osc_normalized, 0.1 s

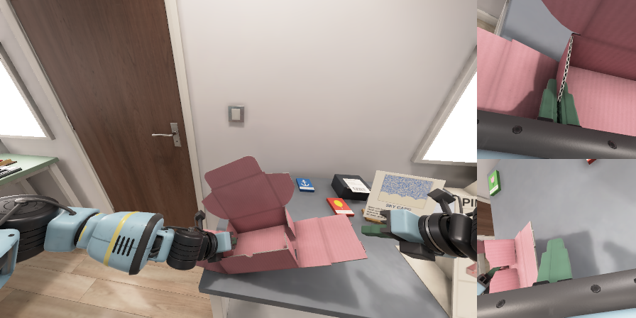R 538 -250 179, 56 36 -75, 2 -91 -42, 0. L 543 112 25, 64 -37 -68, 1 -87 49, 2. Base. Camera 206 18 530, 86 18 -47, 20 -98 0

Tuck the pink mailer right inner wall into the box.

[0.003, 0.054, -0.012, 0.000, 0.000, 0.000, 1.00, 0.000, 0.000, 0.000, 0.000, 0.000, 0.000, 1.00, 0.000, 0.000, 0.000]
